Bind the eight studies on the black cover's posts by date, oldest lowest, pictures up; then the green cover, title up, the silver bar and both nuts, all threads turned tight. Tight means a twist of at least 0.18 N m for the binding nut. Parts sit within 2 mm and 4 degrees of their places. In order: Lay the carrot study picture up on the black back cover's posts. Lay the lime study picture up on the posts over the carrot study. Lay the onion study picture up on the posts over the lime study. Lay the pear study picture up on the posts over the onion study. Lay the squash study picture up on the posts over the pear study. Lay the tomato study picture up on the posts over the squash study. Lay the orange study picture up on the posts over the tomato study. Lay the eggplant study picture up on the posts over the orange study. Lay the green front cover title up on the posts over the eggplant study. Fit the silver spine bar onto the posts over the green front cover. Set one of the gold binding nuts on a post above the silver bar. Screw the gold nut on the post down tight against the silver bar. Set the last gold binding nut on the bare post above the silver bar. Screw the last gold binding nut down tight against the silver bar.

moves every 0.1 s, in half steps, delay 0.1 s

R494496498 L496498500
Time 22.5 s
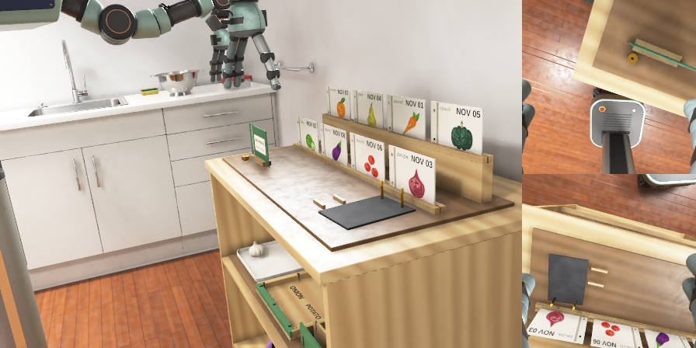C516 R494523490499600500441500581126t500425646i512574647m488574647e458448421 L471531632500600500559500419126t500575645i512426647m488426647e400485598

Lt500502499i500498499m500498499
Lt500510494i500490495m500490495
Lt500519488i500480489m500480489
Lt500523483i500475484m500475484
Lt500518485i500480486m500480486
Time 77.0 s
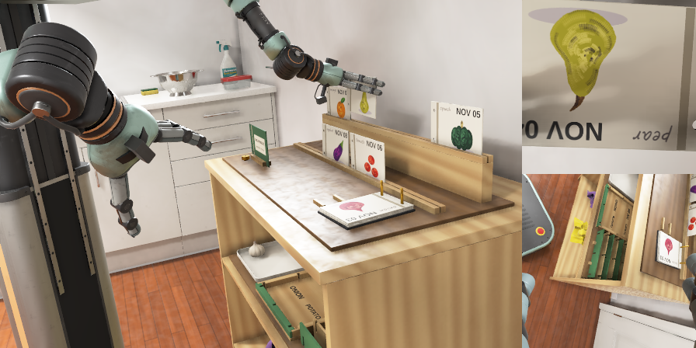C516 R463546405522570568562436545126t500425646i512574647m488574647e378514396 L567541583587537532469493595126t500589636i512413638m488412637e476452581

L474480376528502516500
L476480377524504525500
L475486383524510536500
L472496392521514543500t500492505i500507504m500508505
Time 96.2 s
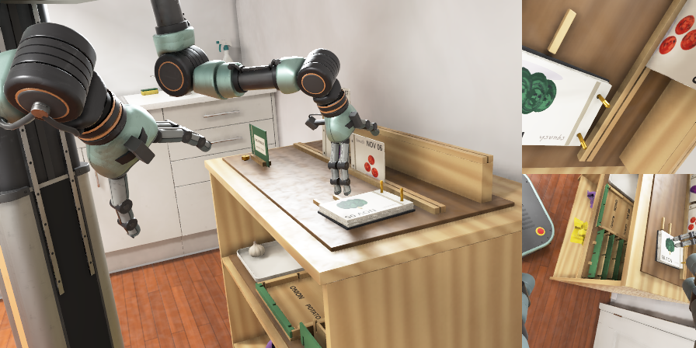C516 R463546405522570568562436545126t500425646i512574647m488574647e378514396 L547571504544583533545447572126t500592634i512409635m488409635e450515523

L495488568490470441500
L496496566485472442500
L500504567482474440500
L505508565477478442500
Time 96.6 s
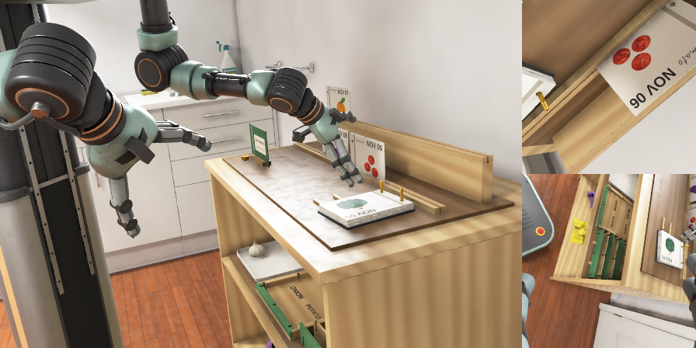C516 R463546405522570568562436545126t500425646i512574647m488574647e378514396 L547569518568562539505443582126t500592634i512409635m488409635e439511532

L509514560471480446500
L513518556465482450500
L517520553460486457500
L520520550455490462500
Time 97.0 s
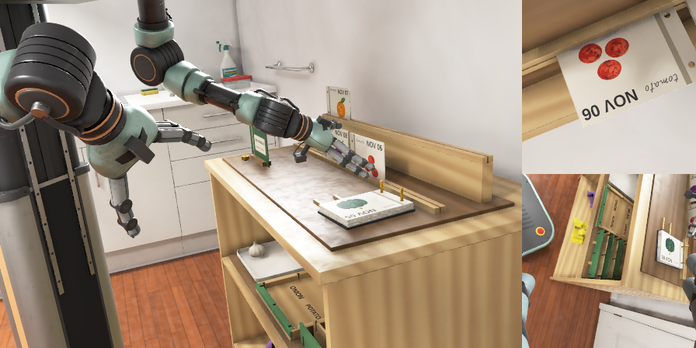C516 R463546405522570568562436545126t500425646i512574647m488574647e378514396 L550572530583542538475467591126t500592634i512409635m488409635e440509539

L516516544458494471500
L512512533465496479500
L506506518479498489500
L501500507
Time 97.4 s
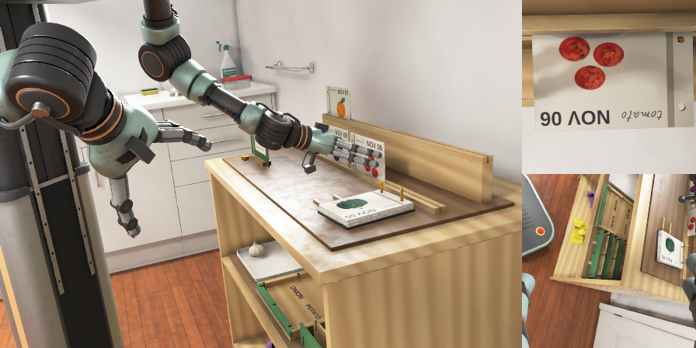C516 R463546405522570568563436545126t500425646i512574647m488574647e378514396 L554576539589535531468499595126t500592634i512409635m488409635e443507543

hold
L498498499
hold
L512502503
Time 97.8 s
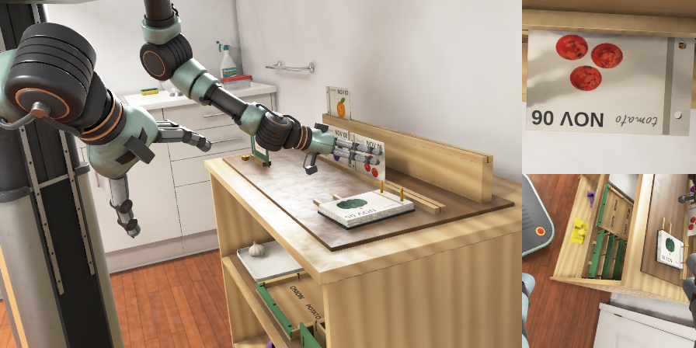C516 R463546405522570568562436545126t500425646i512574647m488574647e378514396 L554576539589535530468500595126t500592634i512409635m488409635e443507543

L527508507
L533508510
L530504511t500502499i500499499m500498499
L523500507
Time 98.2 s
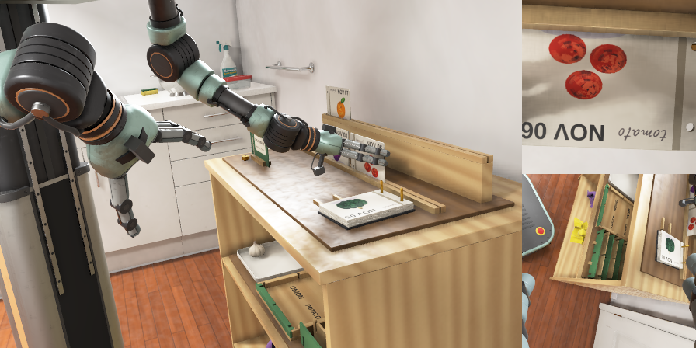C516 R463546405522570568563436545126t500425646i512574647m488574647e378514396 L560577541589535531467500595126t500594633i512409635m488409635e448508542

L517496507t500498502i500503502m500501501
L514496508t500488508i500511508m500510507
Lt500486510i500512508m500512508
Lt500485510i500507505m500511508
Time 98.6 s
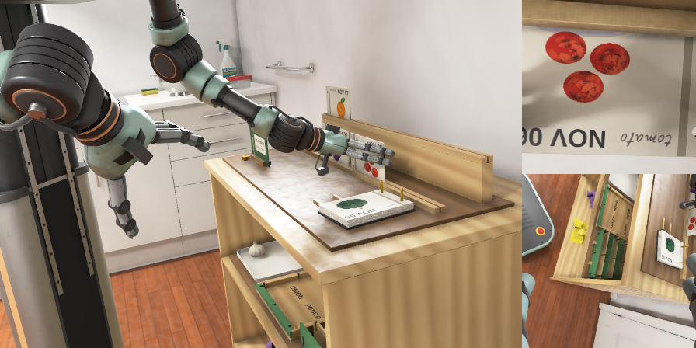C516 R463546404522570568562436545126t500425646i512574647m488574647e378514396 L561577541588535533464500593126t500594634i512415640m488414639e450509540

Li500505503m500498498
Lt500494503i500502501m500500499
Lt500491504i500505502m500504501
Lt500493504i500503501m500504502
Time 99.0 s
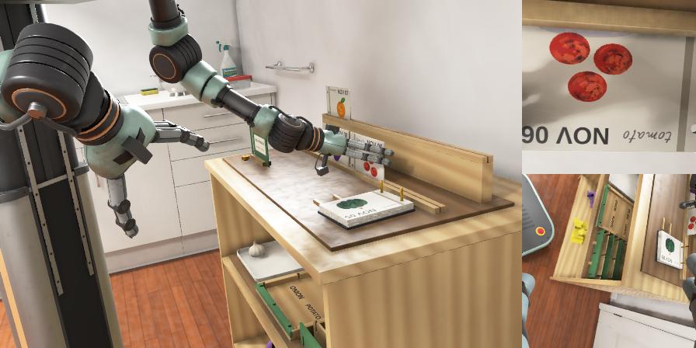C516 R463546405522570568562436545126t500425646i512574647m488574647e378514396 L561577541587535534464500593126t500593634i512419642m488417641e450509540

Lt500491505m500503502
L509498504t500490506i500503501
L504498502t500489507i500504502m500503502
L504498502t500488507m500504502
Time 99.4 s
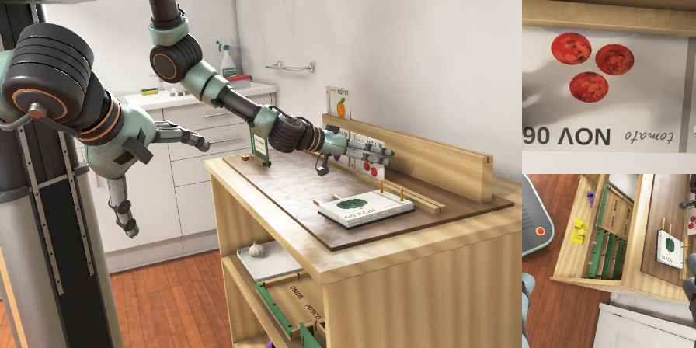C516 R463546405522570568562436545126t500425646i512574647m488574647e378514396 L560577541588535534464500593126t500593634i512420642m488418641e449509540

Li500504502
hold
hold
L500500500500500500500m500502501
hold
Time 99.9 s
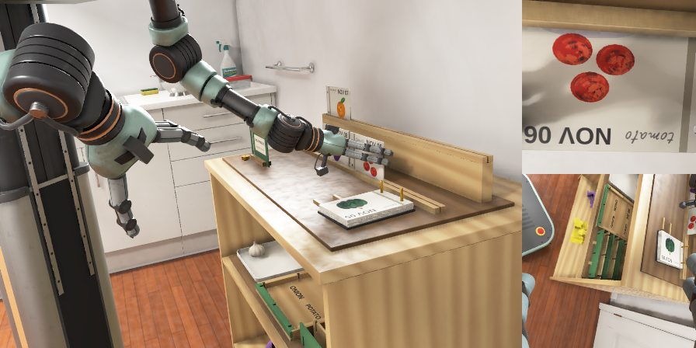C516 R463546405522570568562436545126t500425646i512574647m488574647e378514396 L560577541587535534463500593126t500591635i512420643m488419642e449509540

L502500501t500492505i500503501
Lt500492504
Li500503501m500502501
Lt500495503i500499499m500499499
Lt500499500i500493496m500494496
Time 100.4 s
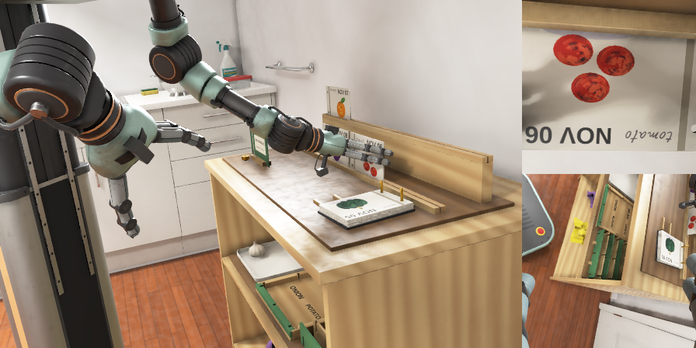C516 R463546405522570568562436545126t500425646i512574647m488574647e378514396 L560578541587535535463500593126t500589636i512420642m488419642e449509540

Lt500503498i500489493m500490494
hold
Lt500502499
Li500497498
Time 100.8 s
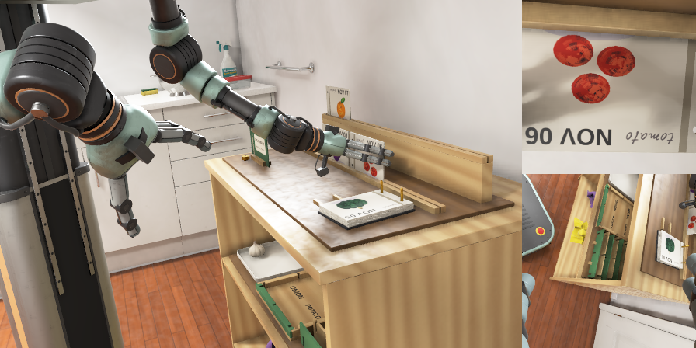C516 R463546405522570568562436545126t500425646i512574647m488574647e378514396 L560578541587535534464500593126t500593634i512410636m488410636e449509540

Lm500499499
hold
hold
L489496495500508500500
L479492489499510497500
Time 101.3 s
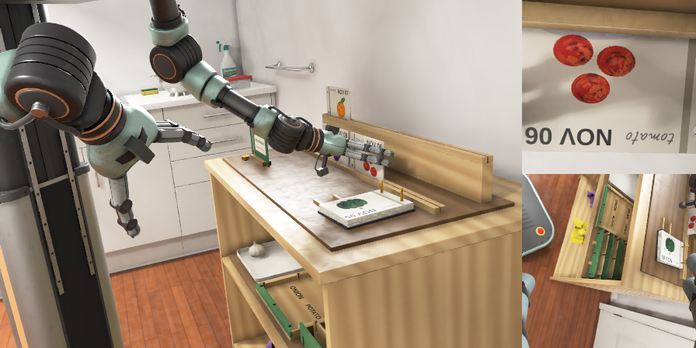C516 R463546405522570568563436545126t500425646i512574647m488574647e378514396 L560577540588535532466500594126t500593634i512409636m488409636e448509541

L472486488t500499501
L471482488500502500500
L479488493
hold
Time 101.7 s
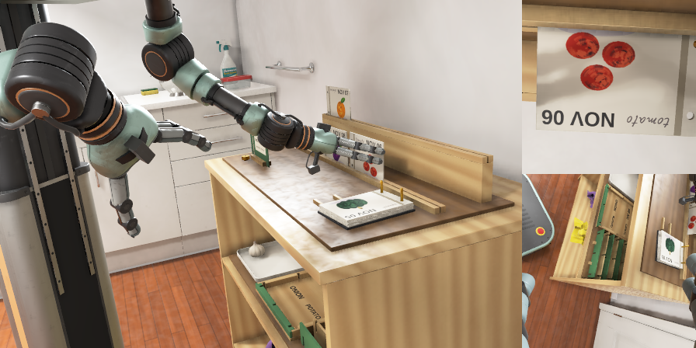C516 R463546405522570568562436545126t500425646i512574647m488574647e378514396 L554575538589535530468500595126t500592635i512409636m488409636e443507543

hold
hold
hold
hold
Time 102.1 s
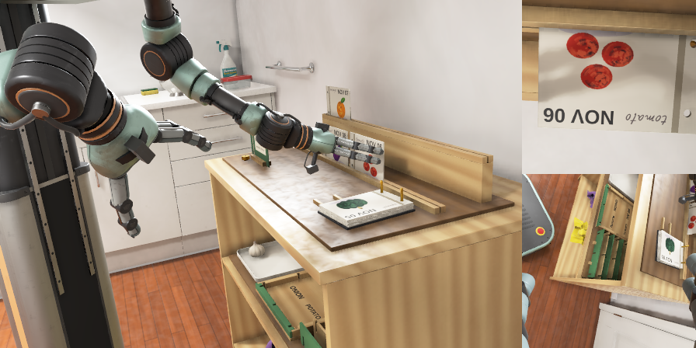C516 R463546405522570568563436545126t500425646i512574647m488574647e378514396 L555575538589535530468500595126t500592635i512409636m488409636e443507543

hold
hold
hold
hold
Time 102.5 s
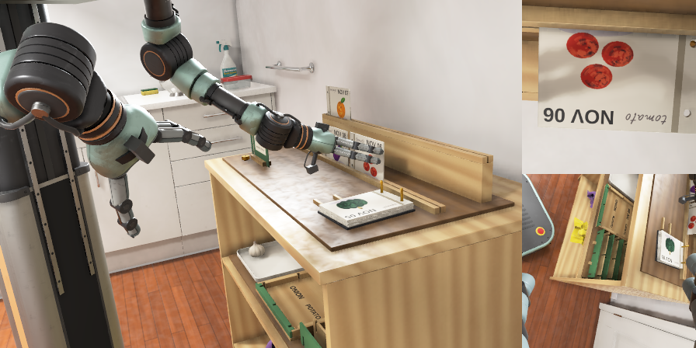C516 R463546405522570568562436545126t500425646i512574647m488574647e378514396 L555575538589535530468500595126t500592635i512409636m488409636e443507543

L497484486491488501500t500496503i500503502m500503502
L496470474482472501500t500488508i500511508m500511508
L496462472477458503500t500487509i500512508m500512508
L501462477474448506500t500487508i500512508m500512508
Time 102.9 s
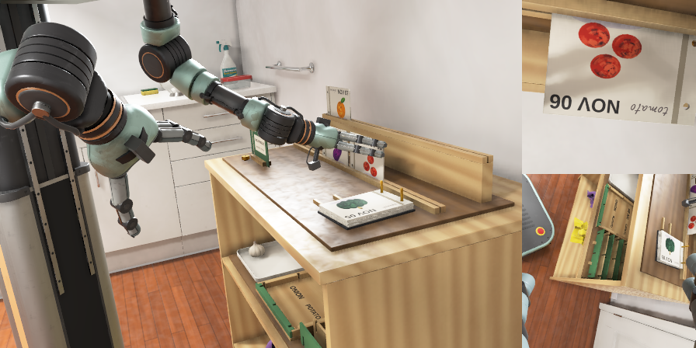C516 R463546405522570568562436545126t500425646i512574647m488574647e378514396 L554570535582539541452509587126t500583641i512416641m488416641e443509540

L507466483470442509500t500489505i500513506m500513506
L510474491471442512500t500489502i500512503m500512503
L514478497472444514500i500512502m500512502
L516480503472442514500t500496500i500513500m500513500
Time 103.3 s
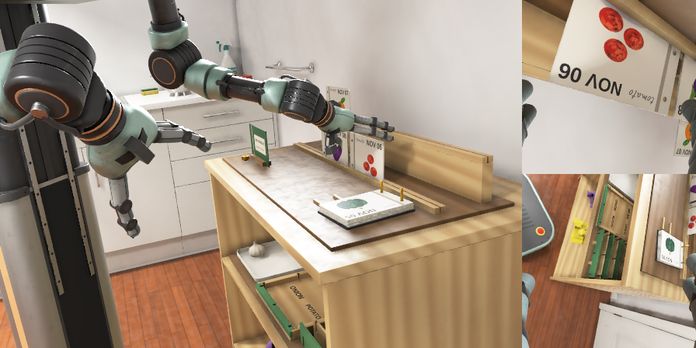C516 R463546405522570568562436545126t500425646i512574647m488574647e378514396 L556565533557556560420520557121t500570645i512432647m488431647e453512532

L518484508472442514500i500512500m500512500
L518484508471440516500t500497500i500511500m500512500
L518484510471442516500t500490500i500512500m500512500
L517486511471442518500t500489500i500512500m500512500
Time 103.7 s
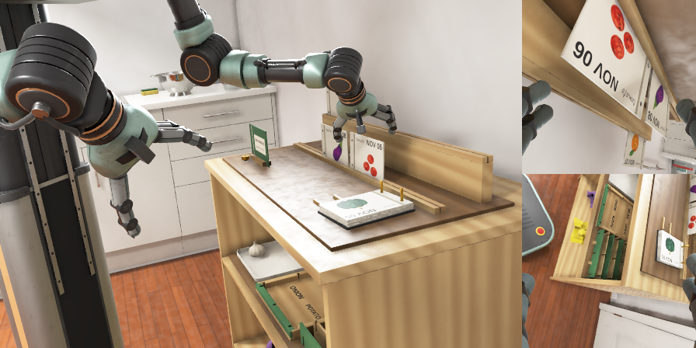C516 R463546405522570568563436545126t500425646i512574647m488574647e378514396 L559562534522574564402517514103t500566646i512445647m488446647e474510528

L514488513473446519500t500490500i500512500m500512500
L515486511475448518500t500491500i500512500m500512500
L511488509479458515500t500491500i500512500m500512500
L508490508485470511500t500491500i500512500m500512500
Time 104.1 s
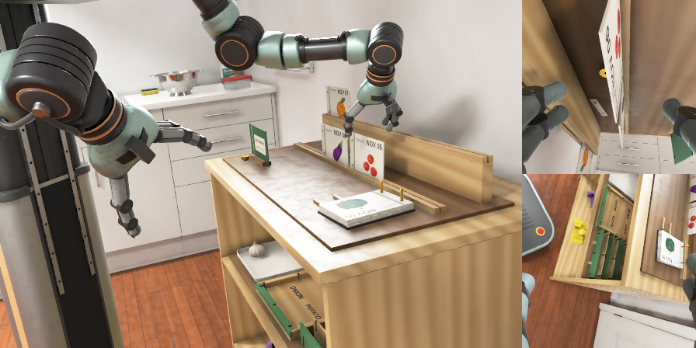C516 R463546405522570568563436545126t500425646i512574647m488574647e378514396 L562561536490585552403504475076t500553646i512460647m488460647e491502527

L501494503491484505500t500490500i500512500m500512500
Lt500490500i500505500m500505500
Lt500490500i500505500m500505500
Lt500489500i500503500m500503500
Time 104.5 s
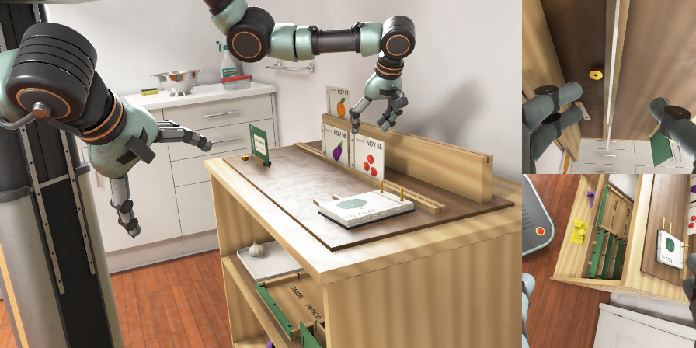C516 R463546405522570568562436545126t500425646i512574647m488574647e378514396 L562560537485587547405501468054t500540646i512470647m488470647e494500528

Lt500488500
Lt500498500i500502500m500502500
L499500502t500496499i500505499m500505499
Li500501500m500501500
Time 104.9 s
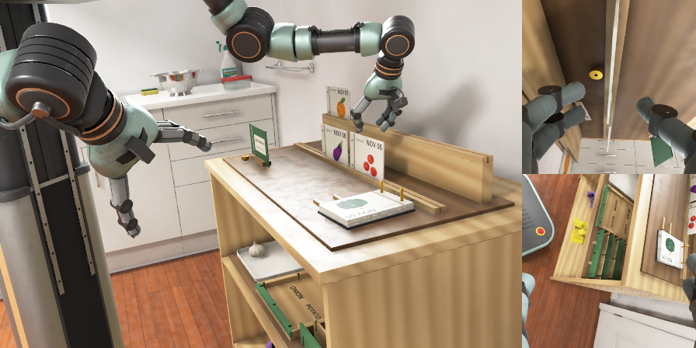C516 R463546405522570568563436545126t500425646i512574647m488574647e378514396 L562560537485587547405501468044t500534646i512472647m488472647e494500527

Lt500493499i500503499m500503499
Lt500497500i500498500m500498500
Lt500498500i500501500m500501500
Li500498501m500498501
L496506505
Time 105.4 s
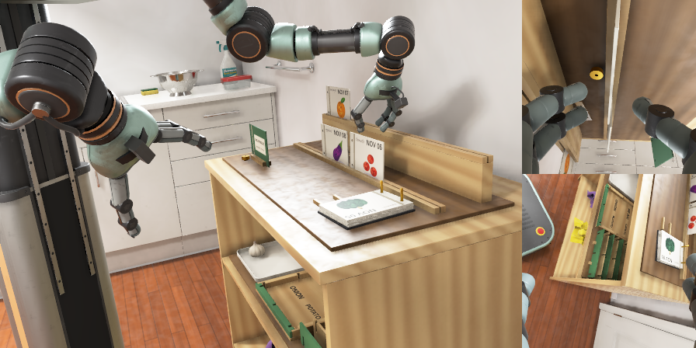C516 R463546405522570568563436545126t500425646i512574647m488574647e378514396 L562560537485587548405501469038t500529645i512474646m488474646e494500527

L493518512
L490530518i500499500m500499500
L490534519
L490534519
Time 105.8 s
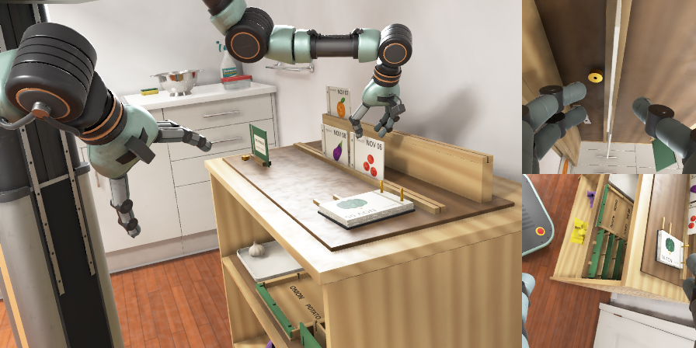C516 R463546405522570568563436545126t500425646i512574647m488574647e378514396 L561566540485587548405500468040t500529645i512472647m488472647e493501528

L490530518
L493520512
L496508505
L497500501
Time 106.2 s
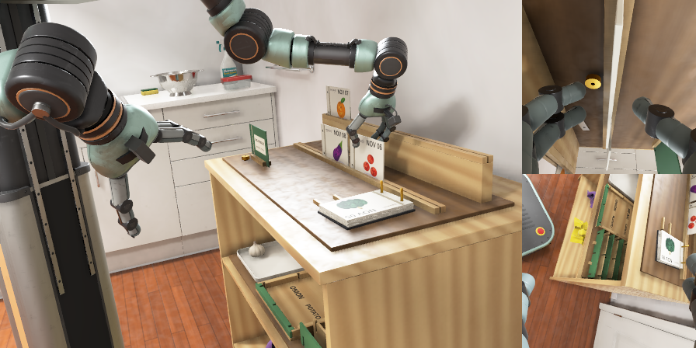C516 R463546405522570568563436545126t500425646i512574647m488574647e378514396 L560571543485587548405501468040t500529645i512472647m488472647e493501528

hold
Lt500496501i500506500m500505500
hold
Lt500496500m500505500
Lt500494500i500506500m500505500
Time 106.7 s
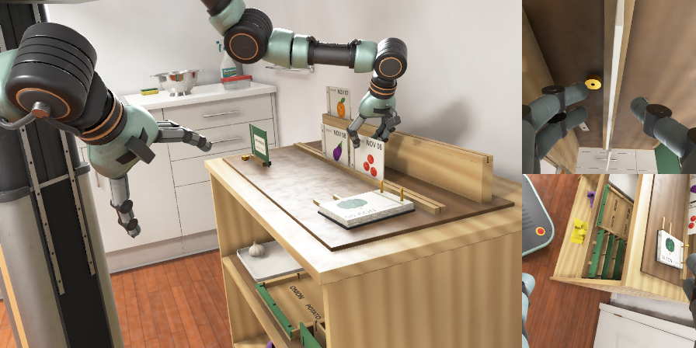C516 R463546405522570568563436545126t500425646i512574647m488574647e378514396 L560571543485587547405501469033t500526646i512476647m488476647e493501528

Lt500494500i500506500m500505500
Li500506500m500505500
Lt500495500i500506500m500505500
Lt500494500i500506500m500505500
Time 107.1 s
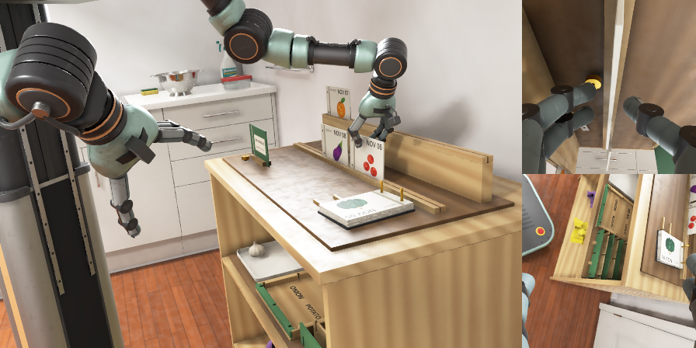C516 R463546405522570568563436545126t500425646i512574647m488574647e378514396 L560571543485587548405501469020t500520646i512483647m488482647e493501528

Lt500494500i500506500m500505500
Lt500494500i500506500m500506500
Lt500494500i500506500m500506500
Lt500494500i500506500m500506500
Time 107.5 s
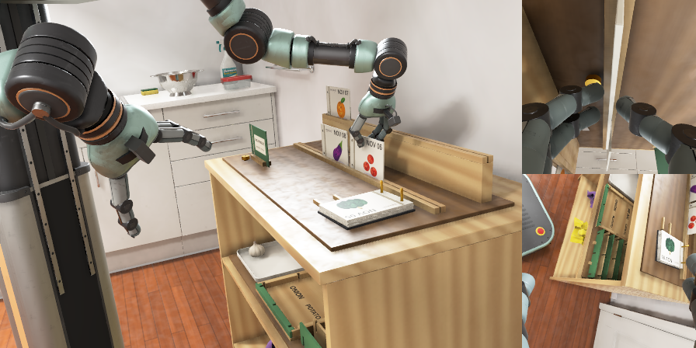C516 R463546405522570568563436545126t500425646i512574647m488574647e378514396 L560571543485587548405501469006t500512646i512490647m488488647e493501528

Lt500494500i500506500m500506500
Lt500499500m500506500
Lt500497499i500503499m500501499
Lt500494497i500505497m500503498
